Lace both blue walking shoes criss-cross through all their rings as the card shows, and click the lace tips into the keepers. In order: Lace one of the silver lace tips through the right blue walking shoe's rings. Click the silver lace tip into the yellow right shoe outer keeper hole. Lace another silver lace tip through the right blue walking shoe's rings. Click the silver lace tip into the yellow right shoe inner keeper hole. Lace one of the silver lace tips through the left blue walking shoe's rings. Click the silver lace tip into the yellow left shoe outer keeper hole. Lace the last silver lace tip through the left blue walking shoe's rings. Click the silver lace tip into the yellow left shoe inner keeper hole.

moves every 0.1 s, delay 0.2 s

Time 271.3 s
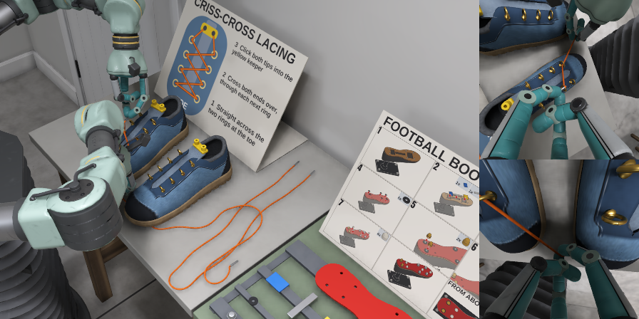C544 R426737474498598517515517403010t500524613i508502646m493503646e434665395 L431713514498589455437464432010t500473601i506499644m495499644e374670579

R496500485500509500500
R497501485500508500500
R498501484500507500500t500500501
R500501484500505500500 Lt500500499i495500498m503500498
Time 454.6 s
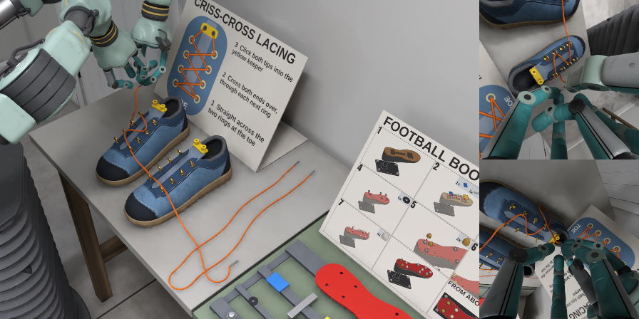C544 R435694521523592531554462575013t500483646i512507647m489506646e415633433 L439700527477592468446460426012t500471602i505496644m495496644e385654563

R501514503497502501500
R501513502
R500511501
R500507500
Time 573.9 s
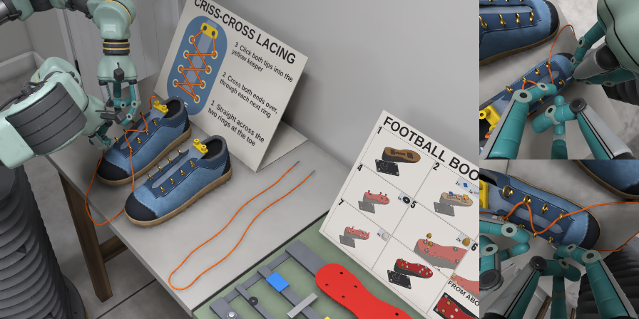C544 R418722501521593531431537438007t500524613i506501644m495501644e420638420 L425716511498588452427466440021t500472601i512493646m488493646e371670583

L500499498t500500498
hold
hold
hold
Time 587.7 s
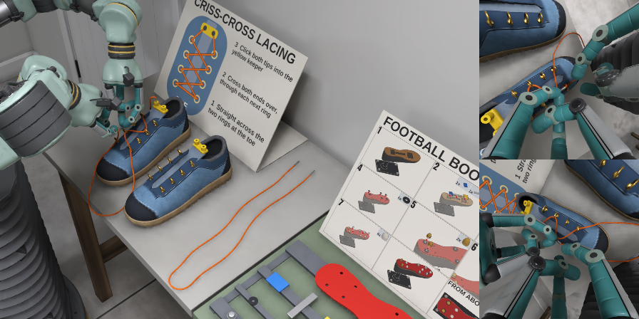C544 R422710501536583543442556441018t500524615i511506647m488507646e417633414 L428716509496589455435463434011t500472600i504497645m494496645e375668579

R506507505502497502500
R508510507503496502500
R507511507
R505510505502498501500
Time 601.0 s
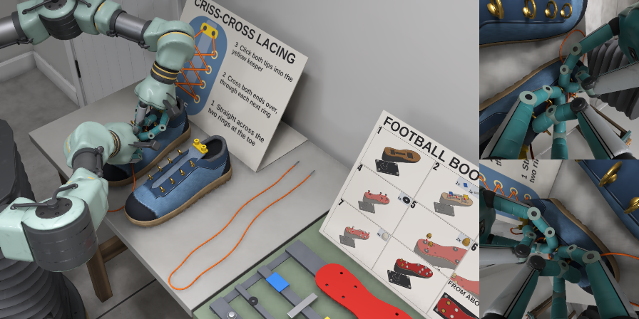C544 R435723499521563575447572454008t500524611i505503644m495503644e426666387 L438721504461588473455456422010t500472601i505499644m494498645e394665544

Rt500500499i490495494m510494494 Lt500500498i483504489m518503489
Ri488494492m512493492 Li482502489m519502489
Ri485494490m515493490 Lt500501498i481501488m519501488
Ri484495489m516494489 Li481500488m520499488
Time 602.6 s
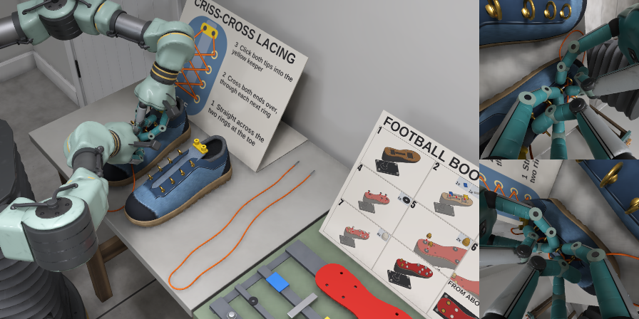C544 R435722499521563575447572454018t500524611i512506647m488506646e426666388 L438721503460588473455456422011t500472600i505496645m495496645e394666544

hold
Rt500500502
Rt500500502
Rt500500502
Rt500500502
R498498498
R496495495 L498499500501501499500
R492492490 L498498500504501496500
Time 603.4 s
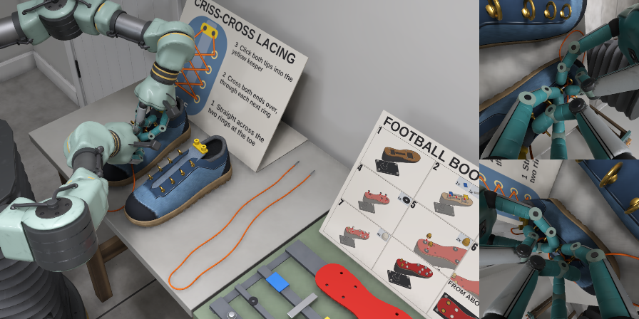C544 R435722499521563575447572454018t500524614i512506646m488506646e426666388 L438721503460588473455456422011t500472600i505496645m495496645e394666544

R488490485 L499497500510502493500
R485489481 L498495500514503490500
R484490479 L498495500517503488500
R486492483 L498495499519503486500
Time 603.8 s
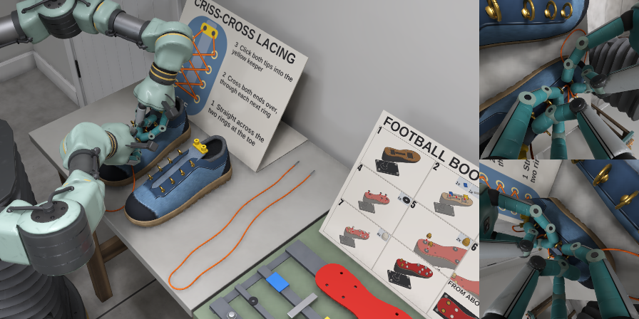C544 R434721497521563575447572454018t500524615i512506646m488506646e425665385 L438722503462589475453459422011t500472600i505496645m495496645e394664544

R491494489e494493491 L498496499519503486500
Re497495497 L498495498519504486500
R497498499 L498495498519504486500
L499494498518504487500
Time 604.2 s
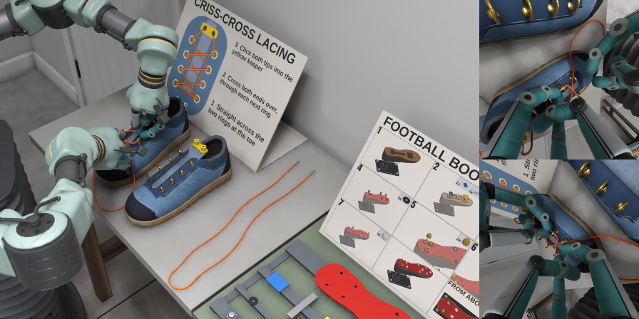C544 R429718490521563575448572454018t500524615i512506646m488506646e423664379 L438720504476597498446485417011t500473600i505496645m495496645e392657543

L500495498516505490500
L502495497513507493500
L504496497510509496500
L506496496508510498500
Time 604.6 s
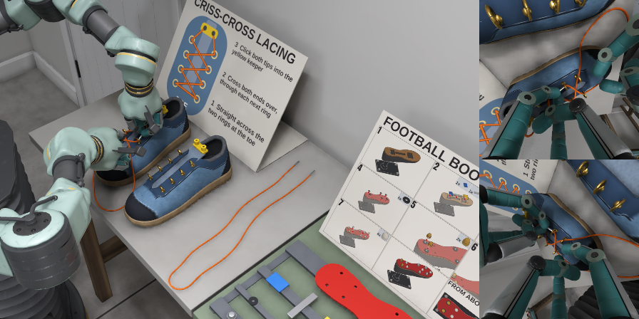C544 R429718490521563575447572454018t500524615i512506646m488506646e422663378 L439719504491598519442510420011t500472600i505496645m495496645e391651539

L508497497506511500500
L507495496504511502500
L506493497502509502500
L502490497500507502500
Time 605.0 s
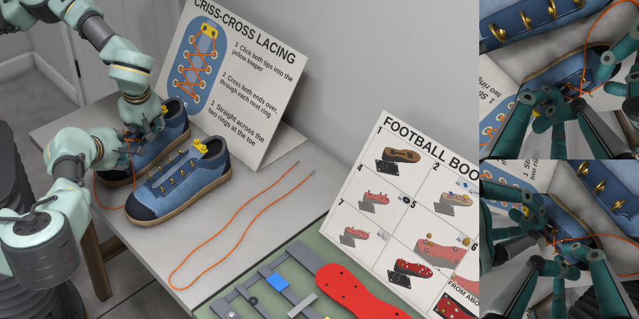C544 R429718490521563575447572454018t500524615i512506646m488506646e422663378 L441718502497596529434520428011t500472600i505496645m495496645e392648532

L499488499498503501500
R499498501499500500500 L496488502493501501500
R499497502 L495491505486499500500
R500495505496501499500 L494494508481498500500
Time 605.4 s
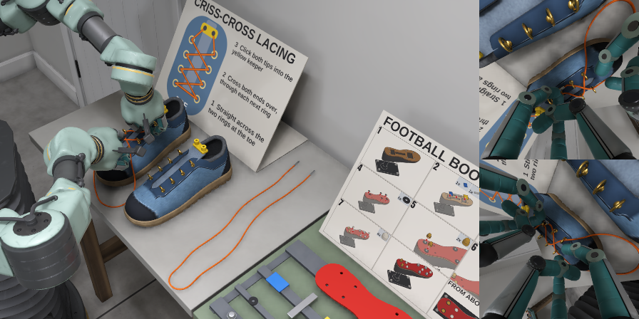C544 R429718490521563575447572454018t500524615i512506646m488506646e422663378 L443716501498595531427519434011t500472600i505496645m495496645e391647529

R502491509492502498500 L493497510477497501500
R503488513489502498500 L493498510476497501500
R503486515488502498500 L493498510476497501500
R504485515487503498500 L492498510476497500500
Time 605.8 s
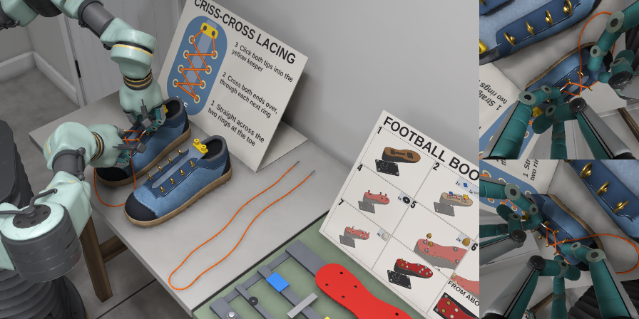C544 R429717491522566572447570452018t500524615i512506646m488506646e422660381 L441714503497599513428507431011t500472600i505496645m495496645e390648541

R504485515487503498500 L493498510477497500500
R504485515487503497500 L493498510476497500500
R504485516487502497500e492467539 L493499510476497501500
R503487514489502498500 L493499509478498501500
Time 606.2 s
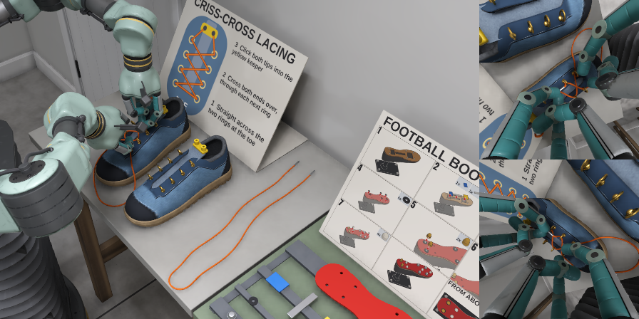C544 R431713496525575562447564444018t500524615i512506646m488506646e422649392 L439714505496599486431487429011t500473600i505496645m495496645e386655557

R502490510491502499500 L494499508481498500500
R501493505 L495499505487498500500
R500496502 L497499502492499500500
R499498500499500499500
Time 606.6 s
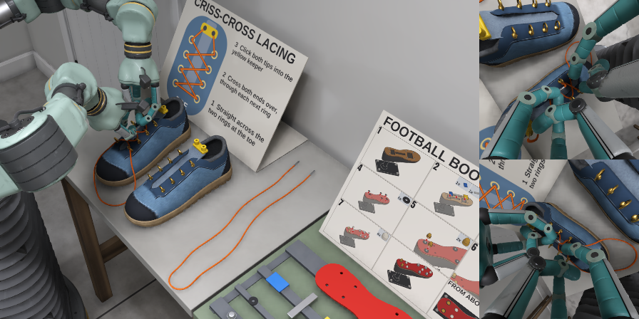C544 R433709500528582551447557437018t500524615i512506646m488506646e420639403 L438713508495592461433468433011t500472600i505496645m495496645e382664569

hold
hold
hold
hold
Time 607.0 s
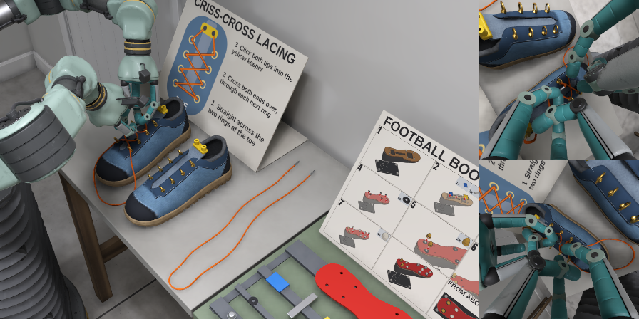C544 R433708501529583548447556436018t500524615i512506646m488506646e419637405 L437713508496589455433464435011t500472600i505496645m495496645e380667572

hold
hold
L500499499
hold
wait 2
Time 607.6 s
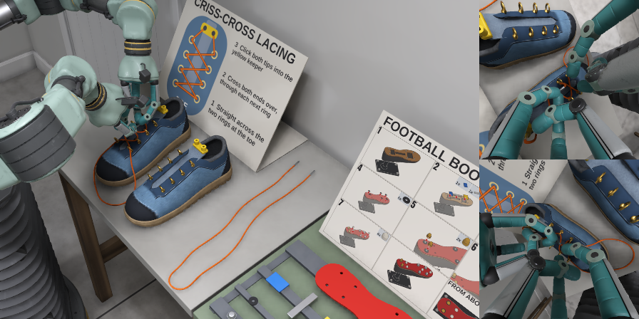C544 R433708501529583548447556436018t500524615i512506646m488506646e419637405 L437713508496589455433464435011t500472600i505496645m495496645e380667572

R498499497499497500500
R497499494498493500500
R495501490495486499500
R493502486493479499500
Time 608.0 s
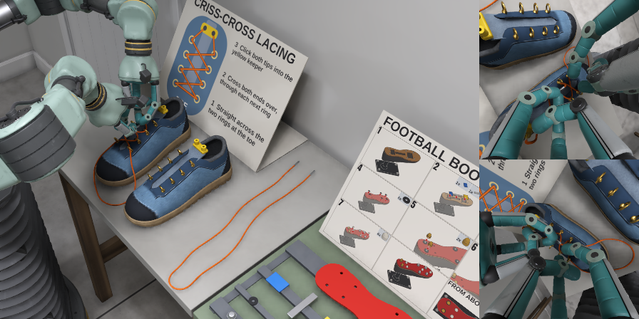C544 R433708500529583548448556435018t500524615i512506646m488506646e419637405 L437714508496589455433464435011t500472600i505496645m495496645e380667572

R491504482491474499500
R490506479491470499500
R489509477492469499500
R488512476493468499500
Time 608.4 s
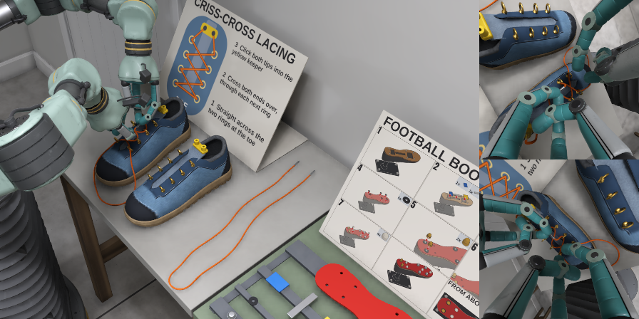C544 R431709497521585548460552425018t500524615i512506646m488506646e419638401 L437714508496589455433464435011t500472600i505496645m495496645e380667572

R487514474494468499500
R486516474495467499500
R486519474496467500500
R487521474497467500500e506522486
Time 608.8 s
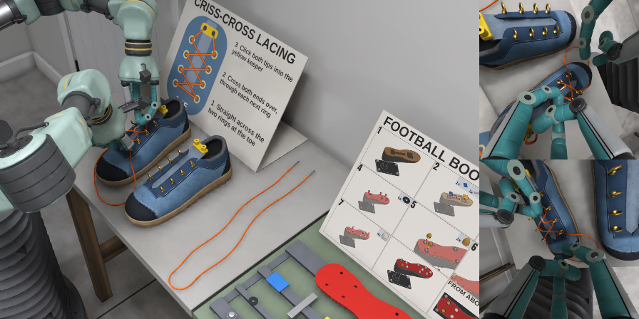C544 R427713489504590544493544411018t500524615i512506646m488506646e420643395 L437714508496589455433464435011t500472600i505496645m495496645e380667572

R488524475498467501500e506523488
R489526476500467501500e506524490
R489527479500470501500
R491527482501474501500
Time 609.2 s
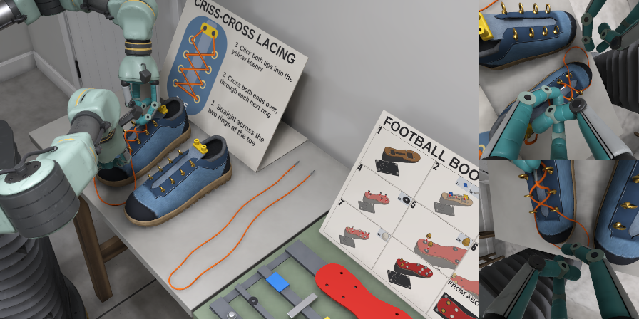C544 R422720480489591539527541413018t500524615i512506646m488506646e422650389 L437713508496589455433464435011t500473600i505496645m495496645e380667572

R493524487501481501500
R494521490501488501500
R496515493500493500500
R497510496
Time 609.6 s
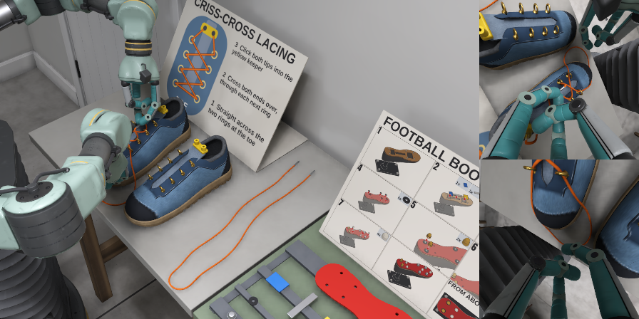C544 R419730473476591534552542426018t500524615i512506646m488506646e423657386 L437714508496589455433464435011t500472600i505496645m495496645e380667572

R498505498
hold
hold
hold
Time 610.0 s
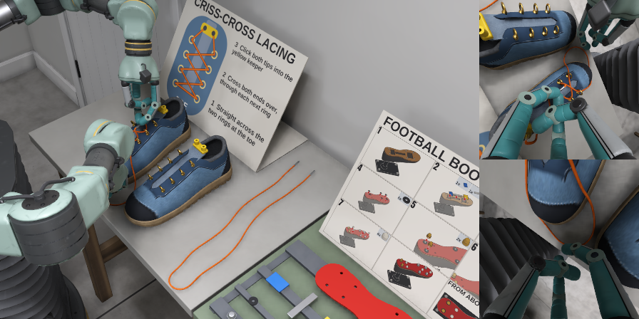C544 R418734472473591533556542429018t500524615i512506646m488506646e424660386 L437713508496589455433464435011t500472600i505496645m495496645e380667572

hold
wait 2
R497503502501500500500
R494507505
R492512508
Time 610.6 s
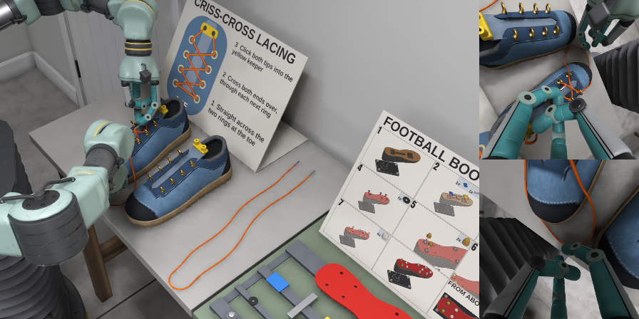C544 R418734471474591533556542429018t500524615i512506646m488506646e424660386 L437714508496589455433464435011t500472600i505496645m495496645e380667572

R490514510
R492513508
R494510505
R496507503
